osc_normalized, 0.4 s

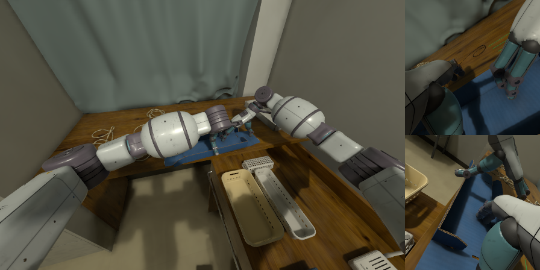R 770 -289 113, 0 2 -100, -8 100 2, 119, tips 23 -27 144, 30 143 145, 6 142 147. L 744 -123 130, 4 0 -100, -98 -17 -4, 119, tips 21 45 129, 30 -159 131, 6 -160 131. Base. Head -9 40. Camera 226 -12 612, 76 -11 -64, -15 -99 0

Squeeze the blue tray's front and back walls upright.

[0.000, 0.000, 0.000, 0.000, 0.000, 0.000, -1.00, 0.006, -0.002, 0.001, 0.000, 0.000, 0.000, 0.004, 0.007, -0.003, -0.041, -0.006, -0.068, -0.053, 0.282, 0.001, -1.00, -0.006, -0.019, 0.019, 0.000, 0.021, 0.022, -0.001, 0.019, 0.018, 0.000, 0.000, 0.000, 0.000, 0.000]
